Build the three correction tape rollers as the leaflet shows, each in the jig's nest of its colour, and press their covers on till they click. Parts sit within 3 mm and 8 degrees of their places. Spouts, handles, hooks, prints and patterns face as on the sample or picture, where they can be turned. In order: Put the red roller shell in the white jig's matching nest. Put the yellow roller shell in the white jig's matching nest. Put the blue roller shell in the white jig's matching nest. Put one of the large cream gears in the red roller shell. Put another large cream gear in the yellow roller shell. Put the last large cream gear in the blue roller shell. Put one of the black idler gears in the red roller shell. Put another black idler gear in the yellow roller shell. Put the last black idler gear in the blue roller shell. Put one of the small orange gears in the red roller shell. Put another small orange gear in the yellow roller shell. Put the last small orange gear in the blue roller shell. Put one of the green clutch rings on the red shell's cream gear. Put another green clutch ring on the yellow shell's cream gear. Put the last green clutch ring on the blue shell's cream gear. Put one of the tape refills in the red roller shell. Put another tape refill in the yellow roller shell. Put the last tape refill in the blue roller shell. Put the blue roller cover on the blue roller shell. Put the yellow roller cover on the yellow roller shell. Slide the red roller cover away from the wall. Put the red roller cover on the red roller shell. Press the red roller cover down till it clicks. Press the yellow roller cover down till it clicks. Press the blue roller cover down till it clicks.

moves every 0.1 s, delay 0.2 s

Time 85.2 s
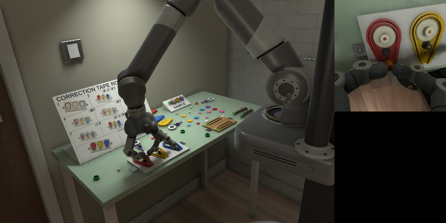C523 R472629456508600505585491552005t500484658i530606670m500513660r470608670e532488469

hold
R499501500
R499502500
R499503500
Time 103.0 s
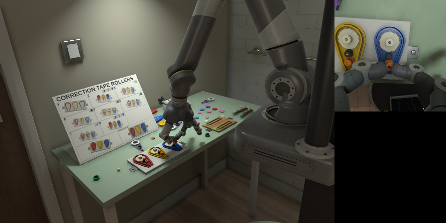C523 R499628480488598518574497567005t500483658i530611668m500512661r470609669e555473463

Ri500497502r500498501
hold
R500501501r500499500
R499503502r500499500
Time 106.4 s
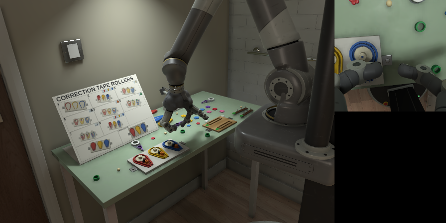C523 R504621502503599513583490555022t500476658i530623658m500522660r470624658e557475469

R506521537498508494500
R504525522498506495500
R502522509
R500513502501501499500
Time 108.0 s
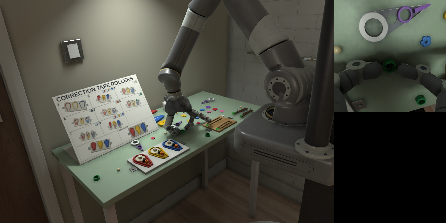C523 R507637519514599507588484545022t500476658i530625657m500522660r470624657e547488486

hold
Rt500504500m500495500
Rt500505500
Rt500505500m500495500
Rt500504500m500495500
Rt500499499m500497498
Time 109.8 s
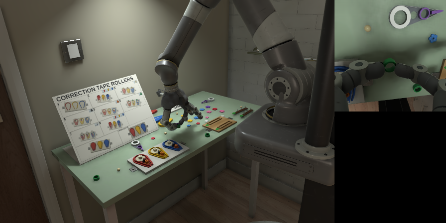C523 R499626508509599509570487571014t500480658i530610669m500517661r470608670e551481478

R470500459498475501500i500497502
R473501464497479501500i500496502
R474500465498486501500i500500499
R473500464499493501500i500499500
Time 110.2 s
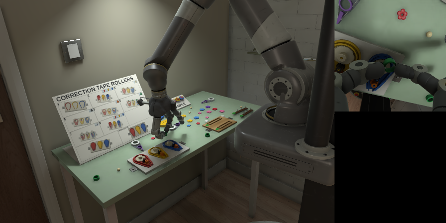C523 R485626490504600509538490592014t500480658i530608670m500517661r470606671e546482476

R470500460499497501500i500498501
R469500458
R472501463e479510491
R478503471500500500500e482510494
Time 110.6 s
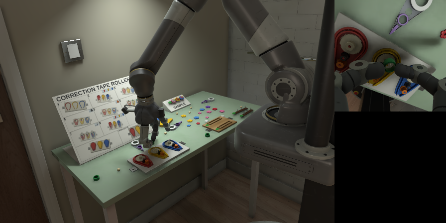C523 R474626475502600508532491594014t500480658i530606670m500517661r470606671e540484473

R486506482
R492508490
R496506496
R499502499
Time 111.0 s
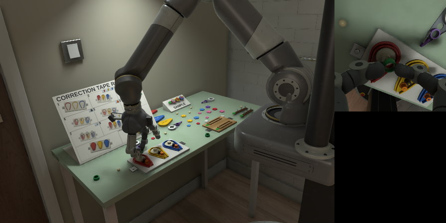C523 R465629464503600508532491594014t500480658i530605671m500517661r470606671e531489469

hold
hold
R500501501
R501502501
R501503500
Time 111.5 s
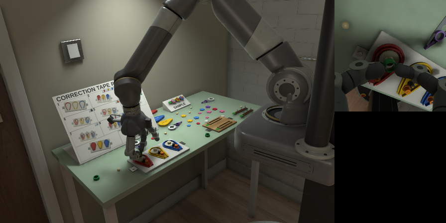C523 R464629464503600508532491594014t500480658i530605671m500517661r470606671e530489469

R500504500
R500505500
R500506500
R500507500
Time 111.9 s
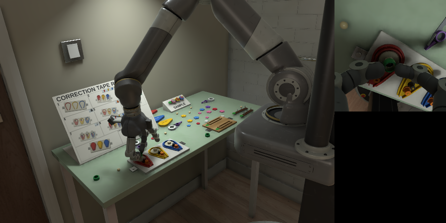C523 R464631464503600508532491594014t500480658i530605671m500517660r470606671e529490469

R500507500
R500507500
R501506500
R501506500
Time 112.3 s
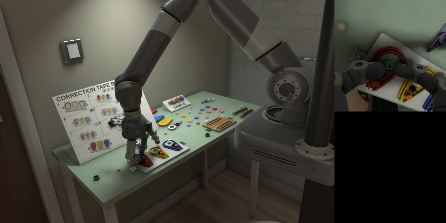C523 R464633464503600508532491594014t500480658i530605671m500516660r470606671e528491469

R501507500
R501507501
hold
R501504501
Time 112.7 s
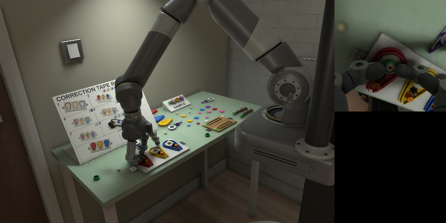C523 R464634464502600508532492594014t500480657i530605671m500517659r470606671e528491469

R501501501
R501499500
R500499500
R500499500
hold
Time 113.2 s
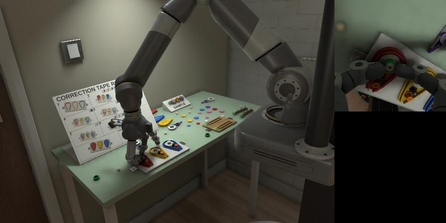C523 R465633464502600508532492594013t500480658i530605671m500517660r470606671e528491469

hold
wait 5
Rt500501499m500497499
R500499500t500501500m500499500
R500498500t500499500m500501500
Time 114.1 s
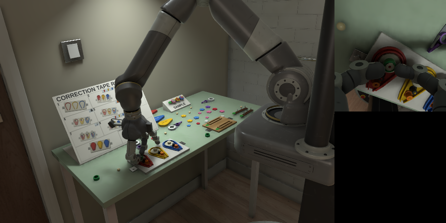C523 R465633464503600508532491594013t500480658i530605671m500516660r470606671e528491469

R500497500t500497500m500503500
R499493499t500496500m500504500
R495488497t500497500i500509495m500504500r500508495
R484486490i500513491r500513491
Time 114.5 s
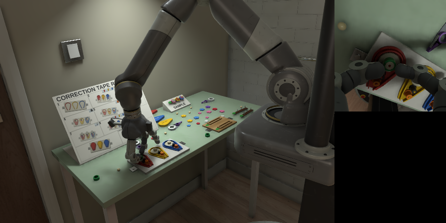C523 R464631464502600508532491594017t500478658i530605671m500519660r470606671e529490469

R472487482i500515489r500514490
R464493476500498500500i500511491m500501500r500511491e480514493
R460498474500495500500r500507494e475520492
R459500474501488500500i500504497r500505496e474522490
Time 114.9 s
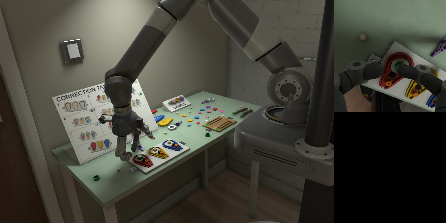C523 R453626457502600508531491595021t500476658i530620661m500521660r470620661e525493466

R459501472501482500500i500502498
R460503473501480500500i500501499
R463506476501481501500
R474512483500486501500i500504496
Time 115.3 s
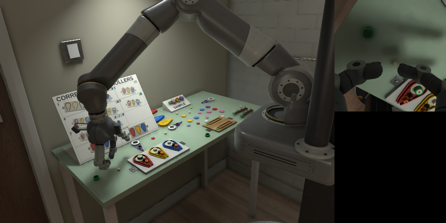C523 R435627445502599510508490599022t500476658i530622659m500521660r470625657e513503461

R487516491500491501500
R495511497i500505496
hold
hold
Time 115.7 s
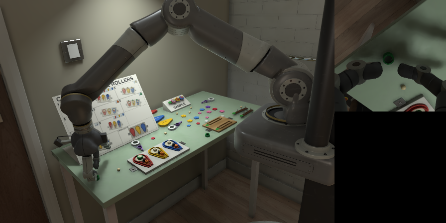C523 R427632440500599511492489599022t500476658i530622659m500521660r470625657e507510458

R500500501i500501499
R500501501
R501506501
R501510501
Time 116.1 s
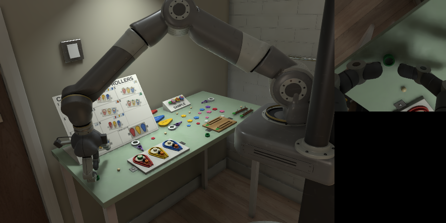C523 R427632440499599510493489599022t500476658i530625656m500521660r470625657e507510458

R500511500
R500508500
R500505500
R500503501
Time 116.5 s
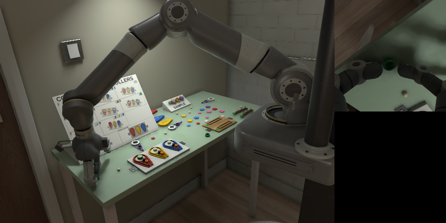C523 R427637441499599510493490599022t500476658i530625656m500521660r470625657e506512458

hold
hold
R501500500
hold
Rt500504500m500496500
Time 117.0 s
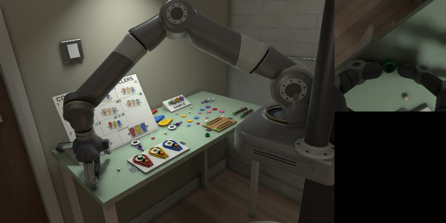C523 R428637441499599510493489599022t500476658i530625656m500521660r470625657e506513458

Rt500505500m500495500
Rm500495500
Rt500504500m500495500
Rt500499500i500499501m500499499
Rt500500499i500496504m500496498r500495504
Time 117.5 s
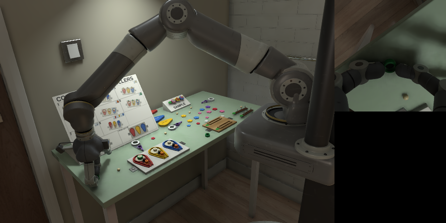C523 R428637441499599510493489599014t500480658i530625656m500518661r470625657e506513458

Ri500493506r500493506
Rt500502499i500492507m500496499r500493506
R500499500i500494505r500492506
R500494500t500503499i500497502r500492506
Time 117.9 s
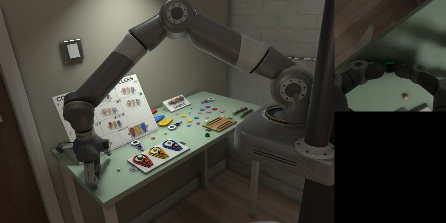C523 R428637441499599510493489599014t500479658i530618663m500516660r470619662e506513458

R502488501r500492505
R507478505i500499501r500493505e511486507
R515473511t500503499i500496502m500496498r500494504
R528479521
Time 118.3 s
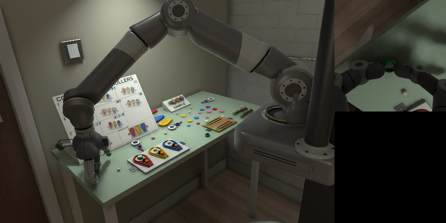C523 R429632442499599511493489599013t500480658i530615665m500516660r470610668e509509460

R539490528
R543497532499500499500i500495503r500498501
R544500533498501499500
R544500533498502499500e530480520
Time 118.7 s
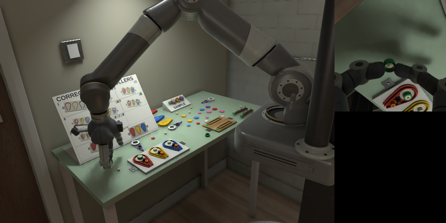C523 R442626451498599510493489599013t500480658i530610668m500516660r470606671e517500464

R544500532498502499500e530482520
R544500532497502499500
R542500531497502499500
R536501527498502499500
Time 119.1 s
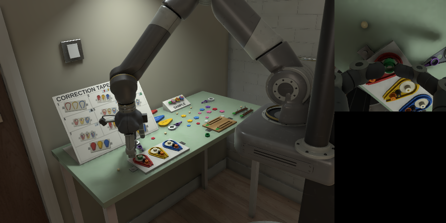C523 R464626466499600506495494600013t500480658i530606670m500516660r470605671e534488474

R528503521498501499500
R519507514
R511508508
R505506503
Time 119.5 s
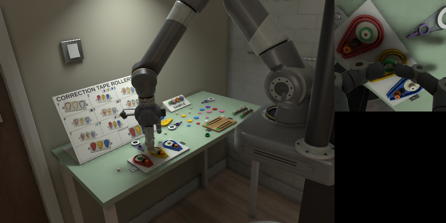C523 R477628475499600503497497600013t500480658i530606670m500516660r470605671e543485478

hold
hold
hold
R499500500
R499501500
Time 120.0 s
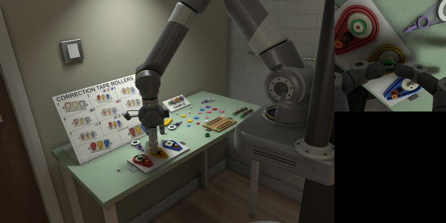C523 R478629476500600504497496600013t500480658i530606670m500516660r470605671e542485478

R500502500
R500504500
R500505500
R500506500
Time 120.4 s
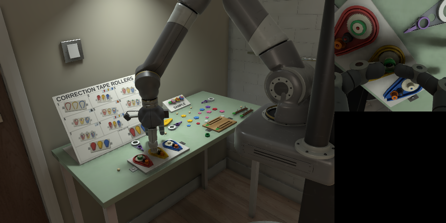C523 R478630476500600504497496600013t500480658i530606670m500516660r470605671e541486478

R500507500
R500507500
R500507500
R500507500
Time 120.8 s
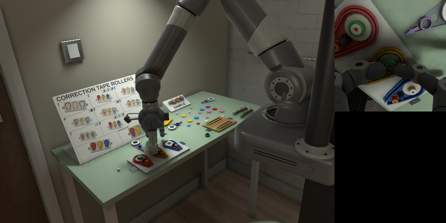C523 R478633476500600504497496600013t500480658i530606670m500516660r470605671e540487479

R500507500
R500507500
R501507500
hold
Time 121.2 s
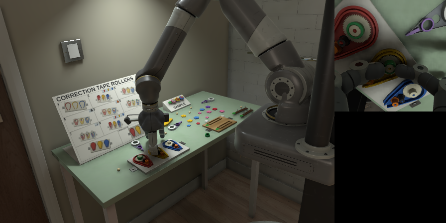C523 R478634476500600504497496600014t500480657i530606670m500517659r470605671e539487479

R501503500
R501500500e502501504
R501499500
R500499500
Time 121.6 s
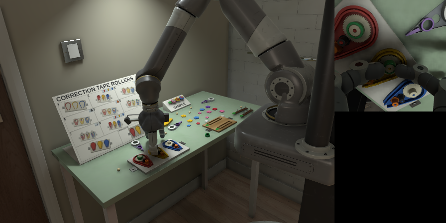C523 R478634476500600504497496600014t500480657i530606670m500517659r470605671e539487479

R500499500
hold
hold
hold
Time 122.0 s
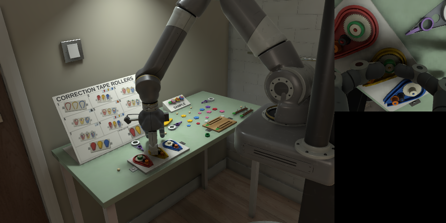C523 R478633476500600504497496600013t500480658i530606670m500516660r470605671e540487480

Rt500502499m500498499
R500499500t500501500m500499500
R500498500t500499500m500501500
R500497500t500497500m500503500
